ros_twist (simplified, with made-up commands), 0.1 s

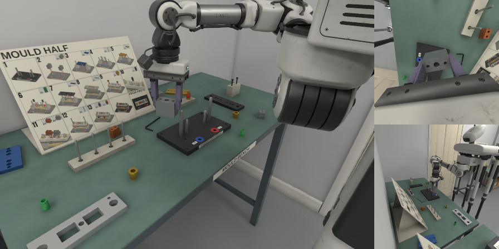R 582 32 147, -1 0 -100, 88 48 -1, 56. Base. Camera 138 403 418, 60 -62 -51, -70 -71 4

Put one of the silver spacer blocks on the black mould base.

twist: {linear: {x: -0.004, y: -0.036, z: 0.020}, angular: {x: 0.00, y: 0.01, z: -0.73}}
gripper: {position: 0.046}
cmd_vel: {linear: {x: 0.000, y: 0.000}, angular: {z: 0.00}}
